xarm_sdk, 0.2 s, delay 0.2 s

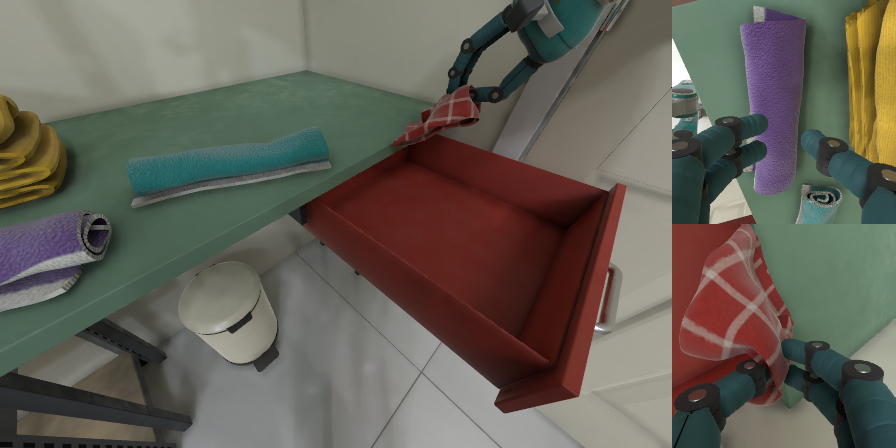R 507 -339 939, 62 19 -76, 72 24 65, 0, tips 0 -12 147, 12 5 146, -12 5 148. L 374 297 998, 10 2 -100, 98 15 10, 25, tips 0 22 145, 12 -20 146, -12 -20 147. Base. Head -18 45. Camera 186 -25 1040, 67 -22 -71, -31 -95 0
right.set_servo_cartesian([507.5, -338.7, 939.5, 139.5, 0.6, 107.8])
right.set_gripper_position(0)
right.move_thumb(0.0, -11.7, 147.1)
right.move_index(11.5, 5.2, 146.5)
right.move_middle(-11.5, 4.6, 147.6)
left.set_servo_cartesian([374.2, 296.9, 997.5, 174.4, -0.1, 98.9])
left.set_gripper_position(166)
left.move_thumb(0.0, 21.6, 145.4)
left.move_index(11.5, -19.9, 146.2)
left.move_middle(-11.5, -20.3, 146.5)
base.move(0.0, 0.0, 0.0)
head.move(-18.1, 45.0)

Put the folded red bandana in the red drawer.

right.set_servo_cartesian([495.8, -343.9, 960.2, 150.1, 0.3, 110.4])
right.move_thumb(0.0, 6.5, 138.2)
right.move_index(11.5, -5.1, 141.7)
right.move_middle(-11.5, -8.5, 141.6)
left.set_servo_cartesian([374.2, 296.7, 997.9, 174.4, -0.1, 98.9])
left.set_gripper_position(164)
left.move_thumb(0.0, 21.1, 145.3)
left.move_index(11.5, -20.0, 146.1)
left.move_middle(-11.5, -20.9, 146.5)
base.move(0.1, 0.0, 0.0)
